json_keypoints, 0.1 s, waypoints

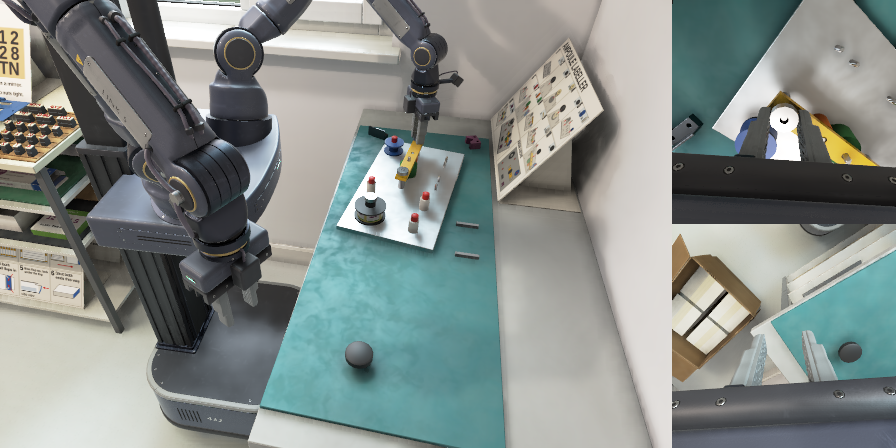R 255 -437 190, 0 0 -100, 48 88 0, 35. L 500 269 80, 0 0 -100, 37 -93 0, 26. Base. Camera 461 -833 714, -12 74 -66, 99 16 0
{"right": {"points": [254.6, -436.7, 310.0, 241.7, -460.7, 189.9, 268.4, -412.3, 190.1]}, "left": {"points": [500.4, 269.1, 199.8, 508.4, 247.4, 79.8, 491.3, 290.3, 79.8]}, "base": [0.0, 0.0, 0.000]}

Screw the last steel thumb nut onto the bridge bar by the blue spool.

{"right": {"points": [254.8, -436.9, 310.1, 241.5, -460.5, 190.0, 268.4, -412.2, 190.2]}, "left": {"points": [500.4, 270.0, 200.2, 497.6, 243.2, 80.2, 503.7, 297.0, 80.2]}, "base": [0.6, 0.2, 0.000]}
